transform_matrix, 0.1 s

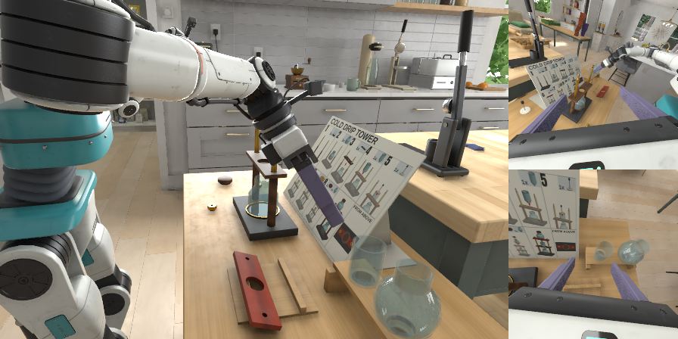R 530 -360 188, 51 -21 -84, -25 -96 8, 88. L 404 176 387, 26 -89 -37, -83 -41 39, 128. Base. Camera 245 -810 448, 29 89 -35, 95 -30 3
right matrix: 0.823 -0.251 0.510 0.530 -0.167 -0.964 -0.205 -0.360 0.543 0.083 -0.835 0.188; gripper: 0.088
left matrix: 0.496 -0.827 0.263 0.404 -0.208 -0.407 -0.889 0.176 0.843 0.387 -0.374 0.387; gripper: 0.128
base: 0.000 0.000 0.000

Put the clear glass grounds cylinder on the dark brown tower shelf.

right matrix: 0.759 -0.386 0.524 0.548 -0.292 -0.921 -0.256 -0.383 0.582 0.041 -0.812 0.174; gripper: 0.082
left matrix: 0.496 -0.827 0.262 0.403 -0.208 -0.407 -0.889 0.176 0.843 0.387 -0.374 0.387
